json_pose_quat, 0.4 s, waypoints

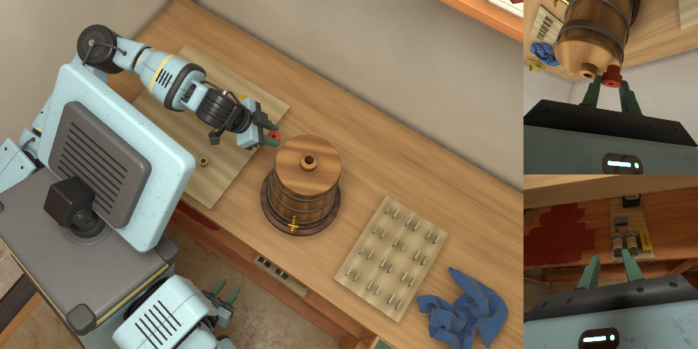R 196 -214 802, 82 20 -53, 28 -96 8, 40. L 509 -80 1210, 50 -41 -77, 64 77 1, 33. Base. Camera 108 -437 2292, 26 26 -93, 71 -70 0
{"right": {"position": [0.196, -0.214, 0.802], "rotation": [0.033, -0.864, -0.144, -0.481], "gripper": 0.040}, "left": {"position": [0.509, -0.080, 1.210], "rotation": [0.322, 0.321, 0.883, -0.114], "gripper": 0.033}, "base": [0.000, 0.000, 0.000]}

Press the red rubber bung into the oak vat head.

{"right": {"position": [0.196, -0.214, 0.801]}, "left": {"position": [0.539, -0.171, 1.211], "rotation": [0.297, 0.460, 0.819, -0.171], "gripper": 0.000}}
